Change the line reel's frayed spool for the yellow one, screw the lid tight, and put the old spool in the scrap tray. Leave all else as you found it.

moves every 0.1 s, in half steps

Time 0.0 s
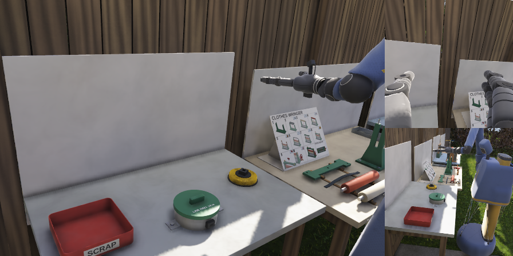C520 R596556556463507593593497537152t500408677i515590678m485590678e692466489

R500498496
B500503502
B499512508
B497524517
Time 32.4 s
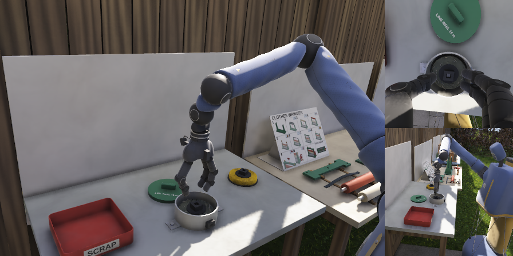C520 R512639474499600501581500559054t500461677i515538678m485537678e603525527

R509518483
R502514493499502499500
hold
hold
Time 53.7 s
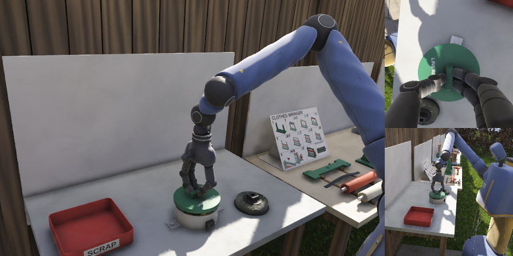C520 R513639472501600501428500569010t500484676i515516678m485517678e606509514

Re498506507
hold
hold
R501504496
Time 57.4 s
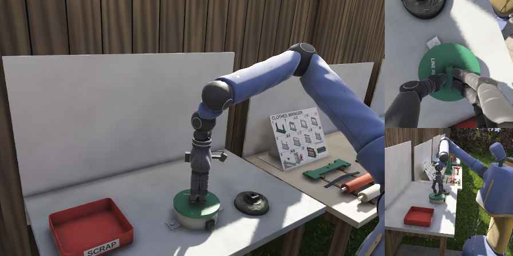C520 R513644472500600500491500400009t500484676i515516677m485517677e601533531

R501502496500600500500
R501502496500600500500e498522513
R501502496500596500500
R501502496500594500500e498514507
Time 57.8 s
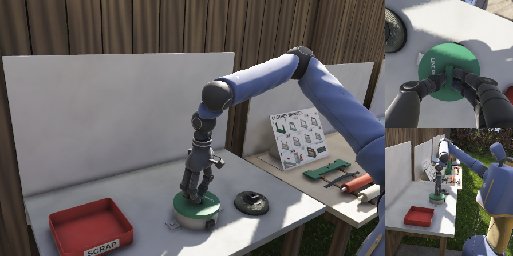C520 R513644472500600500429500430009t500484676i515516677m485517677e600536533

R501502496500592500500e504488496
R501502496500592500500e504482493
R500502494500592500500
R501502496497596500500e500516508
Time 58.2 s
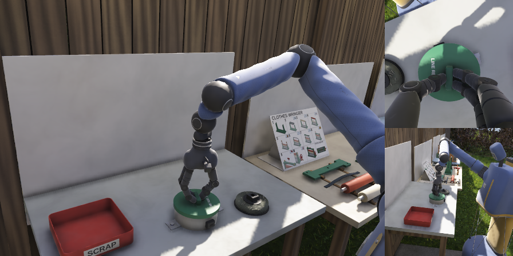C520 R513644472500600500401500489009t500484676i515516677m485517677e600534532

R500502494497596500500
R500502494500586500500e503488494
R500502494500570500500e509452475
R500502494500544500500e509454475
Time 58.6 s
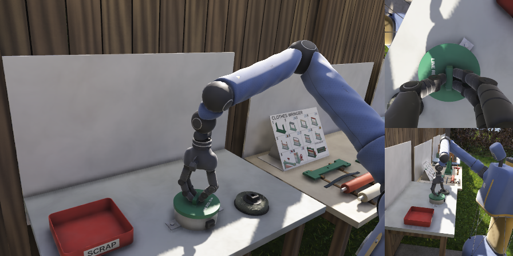C520 R513644472500600500411500545009t500485676i515516677m485517677e601530530

R501502496500518500500
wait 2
R501500496t500514495i500486495m500488496
R501498496t500502499i500497499m500498499
Rt500499500i500501500m500501500
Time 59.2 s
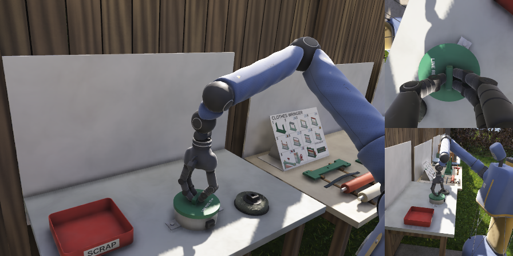C520 R513644472500600500412500548011t500484676i515517678m485518678e602528528

R501496496t500498500i500502500m500502500
R500482497t500497500i500503500m500503500
R499466499500494500500t500493500i500506500m500506500
R500464497500462500500t500486500i500513500m500513500e513478490
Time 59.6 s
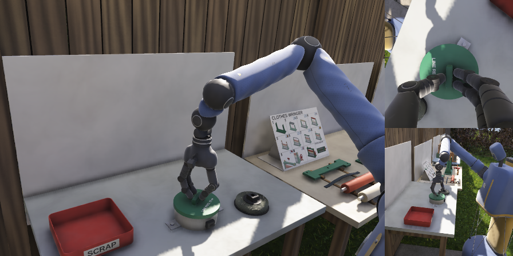C520 R513641472500600500412500547018t500480676i515520678m485522678e603526528

R500474497500426500500i500511500m500510500e510476487
R500484497501406501500m500506500e507480487
R500494497500402500500e504484490
R500498497501402499500
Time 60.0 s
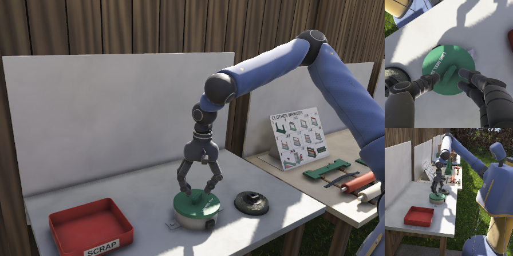C520 R513637472500600500401500487040t500468677i515531678m485531678e605521525

R500498497503402500500t500499500e502486490
R500498497501402501500
R500498497500402500500e506484489
R500498497500404500500
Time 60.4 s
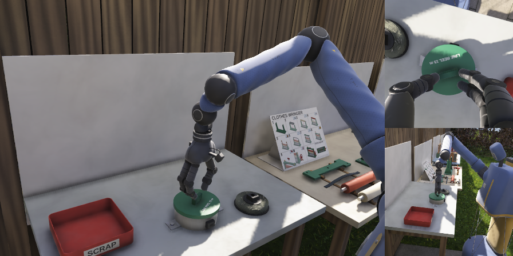C520 R513637472500600500434500425041t500467677i515531678m485531678e605517522

R500496497501404499500e503482486
R501498499501402499500
R500498497501402501500e504482487
R500498497501402501500
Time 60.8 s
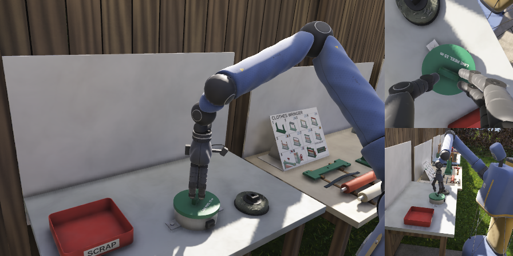C520 R513638472500600500499500400041t500467677i515531678m485531678e606513519

R501496496500402500500e503482486
R500498497500402500500
R500496497500402500500e503482483
R501498499501404501500
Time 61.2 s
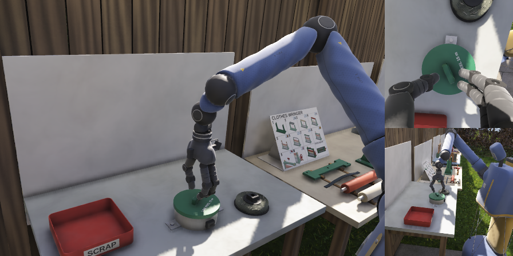C520 R513637472500600500566500424041t500467677i515531678m485531678e607509515

R500498497501404501500e503482483
R500498497500402500500
R501496496501402499500e500482480
R500498497501402501500
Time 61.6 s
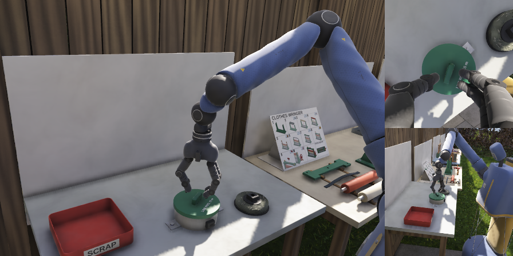C520 R513638472500600500599500486041t500467677i515531678m485531678e607505511

R500496497501400501500e502480479
R501498499500398500500
R501498496500398500500e499478476
R500498497500398500500
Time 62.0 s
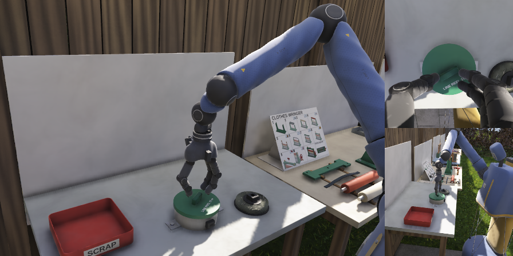C520 R513637472500600500587500549041t500467677i515531678m485531678e608500506

R500496497501398501500
R501498499501398501500e499482476
R501498499500398500500
R501498496501398499500
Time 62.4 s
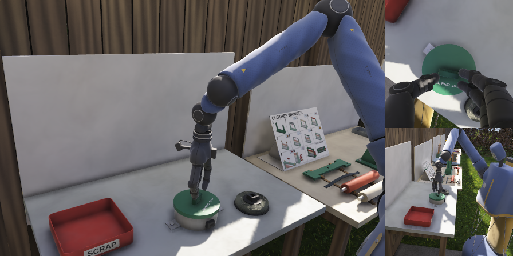C520 R513637472500600500521500598041t500467677i515531678m485531678e608495500

R500498497500398500500e498482472
R500496497500398500500
R500502497500404500500e497506503
R500512497501412501500t500501500i500499500e494538548
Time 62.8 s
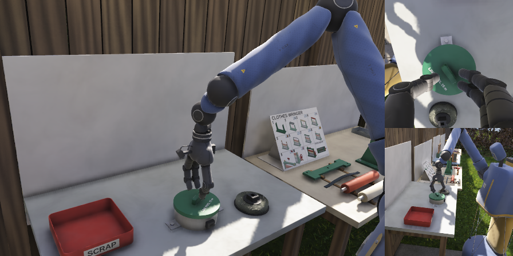C520 R513638472500600500450500587041t500467677i515531678m485531678e607492495

R500526500500438500500t500505500i500495500m500495500e486542552
R501532499500472500500e480528528
R500524494t500505500i500495500e483516511
R500508494t500505500i500495500m500495500
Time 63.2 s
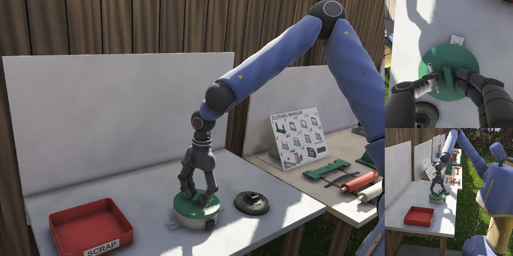C520 R513644472500600500428500569032t500472677i515527678m485527678e605498502

Rt500505500i500495500m500495500
R501498499t500505500i500495500
Rt500505500i500495500m500495500
Rt500505500i500495500m500501500
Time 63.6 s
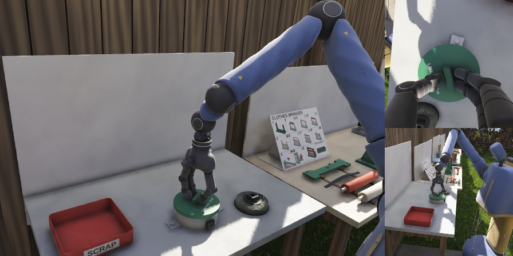C520 R513644472500600500428500570021t500478677i515521678m485523678e604499502

Rt500505500i500495500m500501500
Rt500505500i500495500
Rt500499500i500495500
Ri500495500
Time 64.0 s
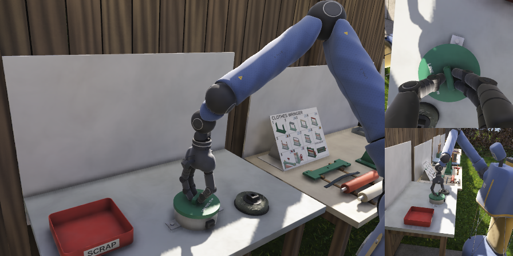C520 R513644472500600500428500570016t500481677i515515678m485524678e604499502

Ri500495500
Rt500502500i500499500m500499500
Rt500511496i500493497m500492498
R503498497500514500500t500514495i500492496m500490497
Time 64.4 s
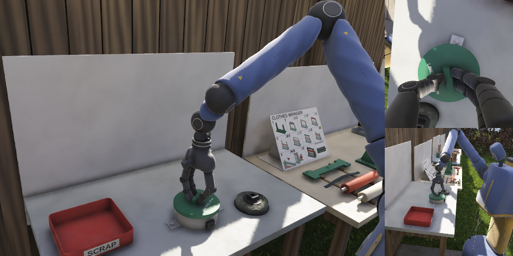C520 R513644472500600500428500570014t500481677i515513678m485523678e604499502

R500500497500540500500t500512495i500491496e497520523
R500500497500566500500t500513494i500489495m500489496e496558565
R500500497500586500500t500515494i500487495m500488496e494580583
R501500499500598500500t500519492i500484493m500485495
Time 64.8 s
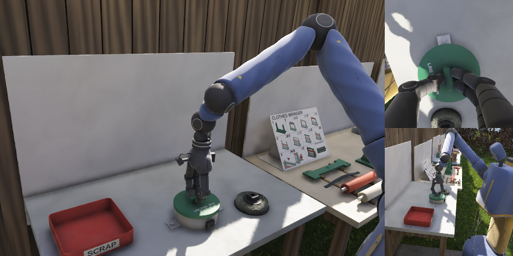C520 R513644472500600500473500596012t500483676i515513678m485522677e604508513

R500498497500602500500t500521490i500483492m500484494
R501498496500602500500t500524488i500481491m500482493
R501498496500602500500e495524521
R503498497499602499500
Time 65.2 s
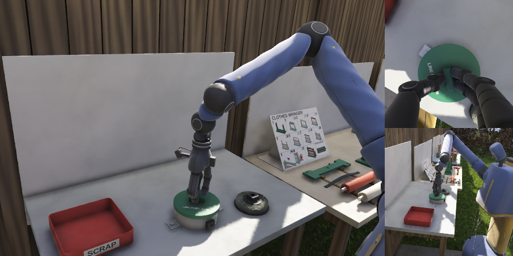C520 R513644472500600500545500589011t500483676i515512678m485521677e604514518

R501498496499602499500e497522517
R501498496500602500500
R501498496500602500500
R501498496500600500500e497524520
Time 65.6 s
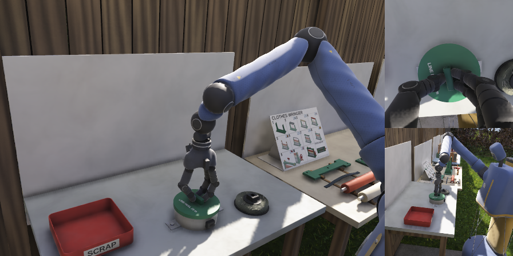C520 R513645472500600500594500535011t500483676i515512677m485521677e603519522

R501498496500600500500
R501498496500602500500e497522517
R501498496499600501500
R501498496500596500500e498518513
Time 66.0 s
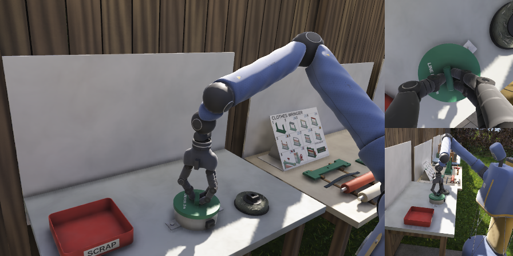C520 R513645472499600500593501463011t500483676i515512677m485521677e603523525

R500498494499594499500e499502501
R500498494500594500500
R500498494500596500500e500514511
R500498494499596501500
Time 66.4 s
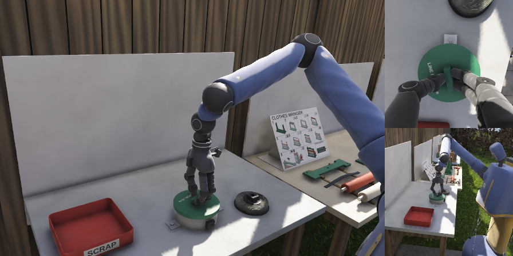C520 R513645472500600500547500412011t500483676i515512677m485521677e602524526

R500498494499596501500e498522516
R499498496500596500500
R499498496500598500500e496520513
R499498496499598501500
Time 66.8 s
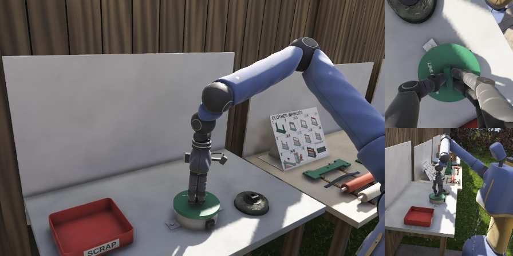C520 R513645472500600500478500402011t500483676i515512677m485521677e601528528

R499498496499598501500e500522514
R499498496500596500500
R499498496500596500500e497518511
R499496496500596500500
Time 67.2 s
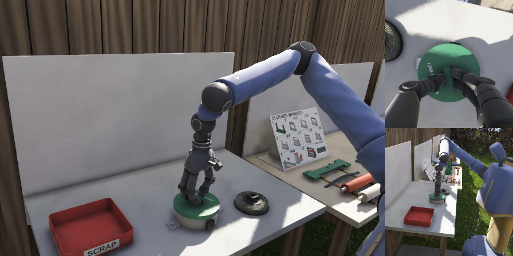C520 R513645472500600500420500440011t500483676i515512677m485521677e601532530

R500496497500598500500e500520511
R499498499499596501500
R500498497499592501500e506506506
R500498497500580500500e503478489
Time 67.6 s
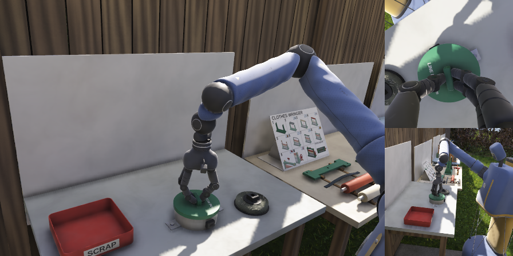C520 R513645472500600499400500504011t500483676i515512677m485521677e601534532

R500498497501560499500e505464479
R500496497500532500500
hold
hold
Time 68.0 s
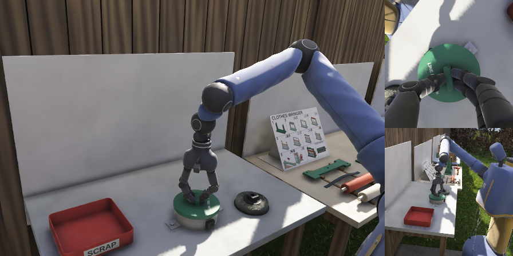C520 R513645472500600499403500525011t500483676i515512677m485521677e602530529

R500494497t500522490i500483492m500484494
R500492497t500510496i500492497m500493498
Rt500499500i500501500m500501500
R500490497t500498500i500502500m500502500
R500478497t500497500i500503500m500503500
R500466497501494501500t500497500i500503500m500504500e509480492
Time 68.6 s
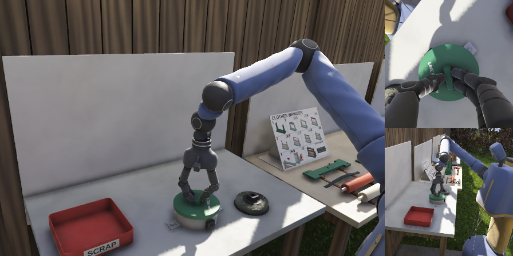C520 R513643472500600499403500524016t500480676i515515678m485523677e602529529

R501466499503462500500t500490500i500513500m500509500e510474487
R501474496501426499500t500489500i500515500m500510500e507476487
R500488497500406500500t500491500m500506500e507484490
R499494499500402500500t500495500i500507500m500501500e506484492
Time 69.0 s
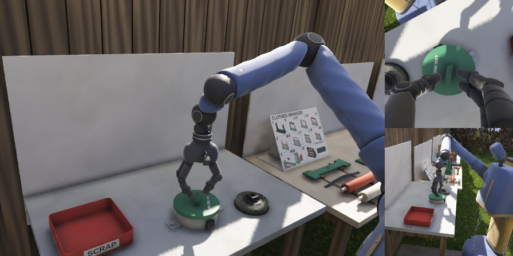C520 R513638472500600500402500480038t500470676i515528678m485532678e604523526

R501498499501400499500
R501498496501400499500e502486490
R501498496500400500500
R500498497501400501500e506484489
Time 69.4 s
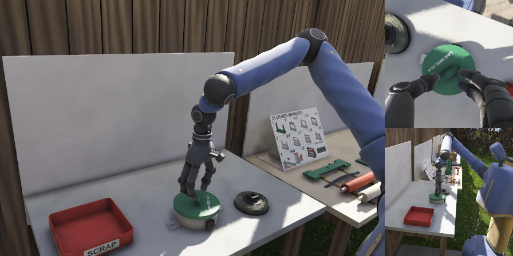C520 R513638472500600500441500419041t500467676i515531678m485531678e605520523

R500498497501402501500
R500496497500400500500e503482486
R500496497500400500500
R500496497501400501500e503482486
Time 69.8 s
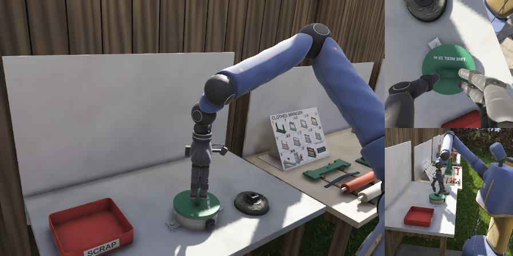C520 R513638472500600500510500400041t500467676i515531678m485531678e606516520

R501498499501400501500
R500496497500400500500e502482484
R501500496501402499500
R500498497503402500500e500482483
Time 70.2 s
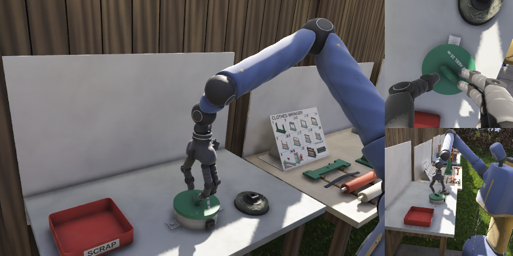C520 R513638472500600500574500433041t500467676i515531678m485531678e606511517

R500498497501400501500
R500502497500406500500e502486487
R501514499500416500500i500499500
R500524497500442500500t500505500i500495500m500496500
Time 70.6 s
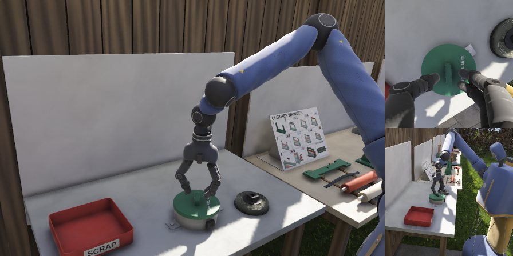C520 R513640472500600500600500494041t500467676i515531678m485531678e606508513

R500530497500474500500
R500524497i500495500
Rt500505500i500495500m500496500
Ri500495500m500496500
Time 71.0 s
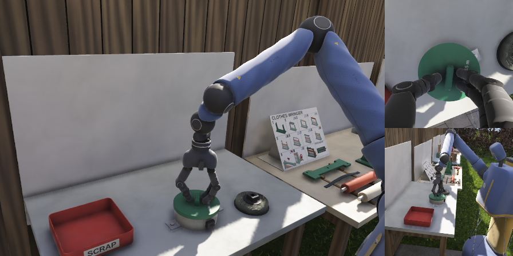C520 R513645472500600500600500506031t500473676i515525678m485527678e604510514

Rt500504500i500495500
Rt500504500i500495500m500496500
Rt500504500i500495500m500496500
Rt500504500i500495500
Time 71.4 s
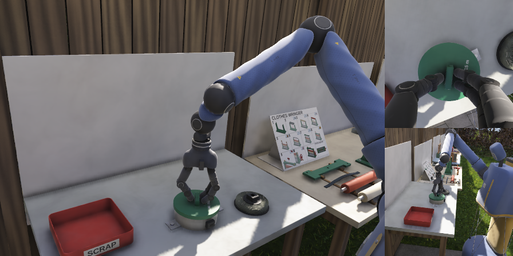C520 R513645472500600500600500506020t500478676i515519678m485522678e604510514

Rt500504500i500495500m500496500
Rt500504500i500501500m500496500
Rt500504501i500501500
Rt500499500m500496501
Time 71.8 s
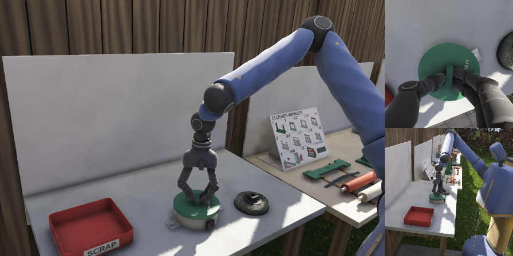C520 R513644472500600500600500506014t500482677i515519678m485518678e604510514

Rm500496501
Rt500503499i500498499m500499500
R501500499500510500500t500514496i500491497m500493497e500500500
R500500497500528500500t500523491i500484494m500486494
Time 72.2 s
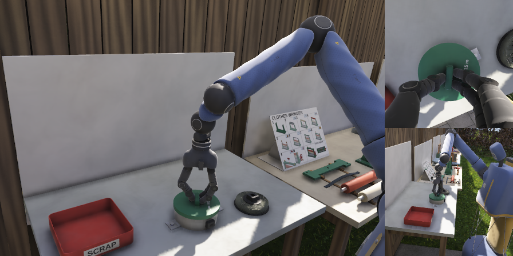C520 R513645472500600500600500500011t500483677i515517678m485517678e604510514

R500500497500550500500t500527487i500480492m500481491
R501500499500570500500t500525487i500482492m500480491
R503498497500580500500t500525487i500481492e498520518
R503498497500582500500
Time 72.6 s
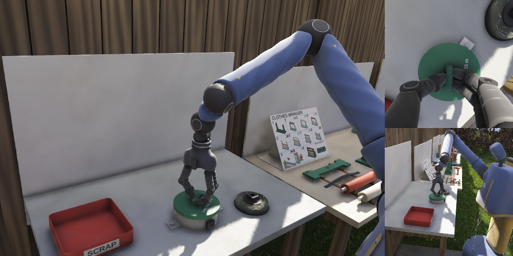C520 R513645472500600500588500452009t500484676i515516677m485517678e604513517

R503498497500574500500
R503496497500560500500e497514511
R503496497500550500500
R501496496500546500500
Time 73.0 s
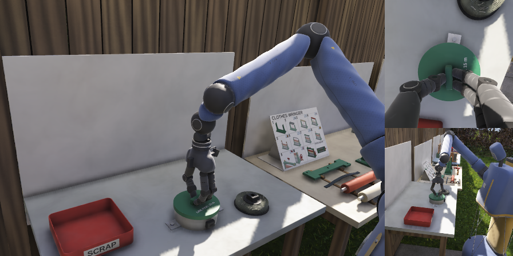C520 R513645472499600500561500421010t500484676i515514677m485518678e604515519

R503496497500540500500i500484493m500478491
R503496497501532499500
R503498497501520499500t500526487i500487494m500474489
hold
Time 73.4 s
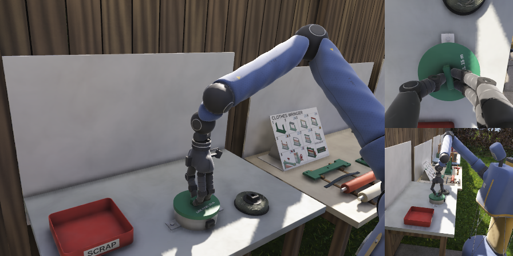C520 R513645472500600500548500412011t500483676i515513676m485521679e603517520

Ri500488495m500475490
hold
Rt500525488i500489496
R503496497500492500500t500512495i500495498m500487496e501496496
R503496497500468500500t500499500i500500499m500499500
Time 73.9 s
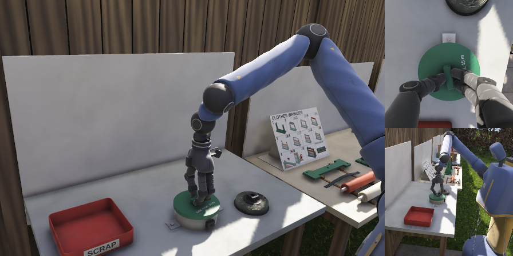C520 R512645472500600499554500416011t500483677i515514677m485521679e603516520

R503494497501466499500t500498500i500501500m500502500
Rt500497500i500502500m500504500
R501490499t500497499i500502499m500506500
R501480499t500491500i500509500m500509500
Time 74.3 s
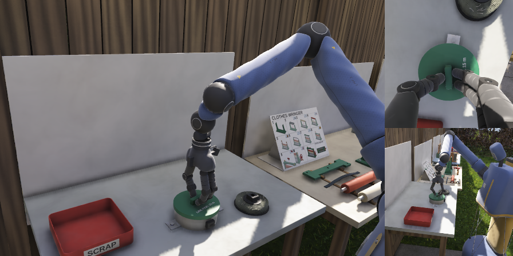C520 R513643472500600500563500423019t500479676i515517677m485524679e604515519

R511466500t500483500i500518501m500515500
R527456508t500483500i500519501m500513499
R553464518500502500500i500514501m500508500e565488515
R577484528500504500500e582498530
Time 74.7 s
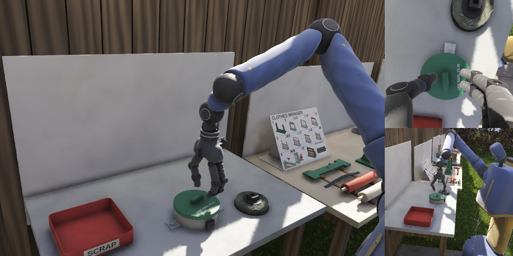C520 R521637475500600500563500422052t500461677i515536678m485538678e612512520

R591498534500506500500m500501500e590508538
R594502537500506500500e593512538
R594502534501506499500i500501500
R594500534501506499500
